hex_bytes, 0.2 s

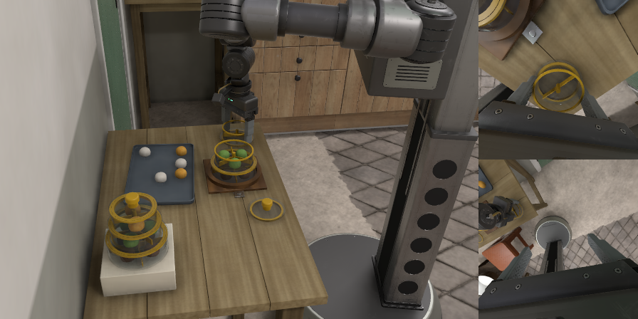R 115 353 1356, 0 100 0, 9 0 100, 110. L 9 665 1147, 0 100 0, -65 0 76, 81. Base. Camera 687, 1 55 84, 100 -2 0

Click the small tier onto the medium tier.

80080080080080080000080180078D80080080049E800800800
